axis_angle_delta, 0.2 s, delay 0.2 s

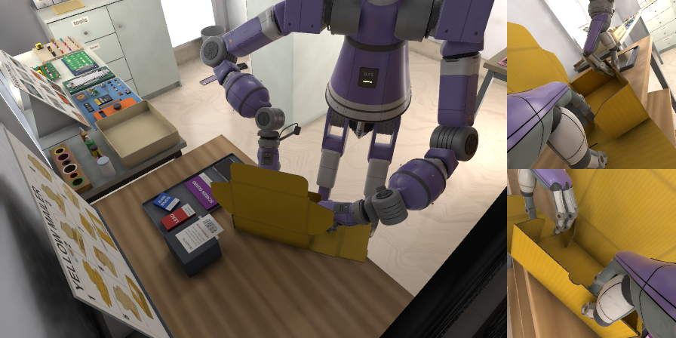R 334 -213 51, -1 0 -100, 99 17 -1, 0, tips 16 39 123, 23 52 126, 4 50 123, -12 47 121. L 417 -45 40, 2 -34 -94, -7 94 -34, 48, tips 15 -15 124, 21 -78 125, 4 -78 125, -13 -77 122. Base. Camera 1011 45 883, -64 -30 -71, -35 93 -8

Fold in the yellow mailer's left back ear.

right position: -0.2 0.1 -0.6; rotation: -0.03 0.99 0.11 0.5; thumb: -0.1 2.5 -1.2; index: -0.4 -1.8 -0.8; middle: 0.0 -0.2 -0.1; ring: 0.0 -0.2 -0.1
left position: 1.4 -3.7 0.0; rotation: -0.30 0.10 -0.95 0.1; gripper: 4.9; index: 0.0 0.0 0.1; middle: 0.0 0.0 0.0; ring: 0.0 -0.2 0.0
base: 0.0 0.0 0.0
